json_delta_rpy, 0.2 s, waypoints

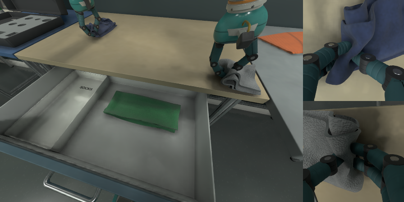R 481 -129 180, 1 -28 -96, 0 96 -28, 6, tips 0 -20 145, 12 3 147, -12 4 146. L 657 433 177, 22 14 -97, 90 -40 15, 5, tips 0 5 144, 12 -10 148, -12 -25 144. Base. Head 15 54. Camera 179 19 372, 57 15 -81, 26 -97 0

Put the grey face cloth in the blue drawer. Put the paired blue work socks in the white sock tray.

{"right": {"position": {"x": -0.3, "y": -3.3, "z": 29.5}, "rotation": {"roll": 0.2, "pitch": -0.1, "yaw": 0.1}, "grip": 0.00, "thumb": {"thumb_x": 0.0, "thumb_y": 21.9, "thumb_z": -9.7}, "index": {"index_x": 0.0, "index_y": -17.3, "index_z": -9.4}, "middle": {"middle_x": 0.0, "middle_y": -16.1, "middle_z": -8.7}}, "left": {"position": {"x": 2.9, "y": 0.7, "z": 31.9}, "rotation": {"roll": 0.4, "pitch": -1.6, "yaw": 0.0}, "grip": 0.00, "thumb": {"thumb_x": 0.0, "thumb_y": -18.5, "thumb_z": -9.5}, "index": {"index_x": 0.0, "index_y": 22.4, "index_z": -8.9}, "middle": {"middle_x": 0.0, "middle_y": 3.4, "middle_z": -0.4}}, "base": {"forward": -0.1, "left": 0.1, "turn_left": 0.0}, "head": {"pan": 0.0, "tilt": -0.1}}
